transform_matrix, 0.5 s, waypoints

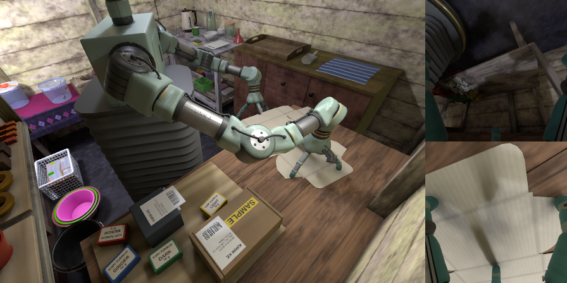R 606 -273 821, 0 0 -100, -86 50 0, 142, tips 0 -102 133, 89 51 133, -89 51 133. L 544 165 729, 2 -43 -90, 84 49 -22, 142, tips 0 109 127, 95 -55 129, -95 -55 129. Base. Camera 203 -729 1435, 6 73 -68, 99 -15 -6
right matrix: -0.503 -0.864 -0.004 0.606 -0.864 0.503 0.001 -0.273 0.001 0.004 -1.000 0.821; gripper: 0.142; thumb: 0.000 -0.102 0.133; index: 0.089 0.051 0.133; middle: -0.089 0.051 0.133
left matrix: -0.540 0.842 0.020 0.544 0.753 0.493 -0.435 0.165 -0.376 -0.220 -0.900 0.729; gripper: 0.142; thumb: 0.000 0.109 0.127; index: 0.095 -0.055 0.129; middle: -0.095 -0.055 0.129
base: 0.000 0.000 0.000

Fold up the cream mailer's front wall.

right matrix: -0.517 -0.856 0.000 0.606 -0.856 0.517 0.003 -0.273 -0.003 0.002 -1.000 0.816; index: 0.088 0.051 0.133
left matrix: -0.555 0.831 0.034 0.552 0.741 0.513 -0.433 0.144 -0.377 -0.215 -0.901 0.842; index: 0.096 -0.055 0.129; middle: -0.096 -0.055 0.129
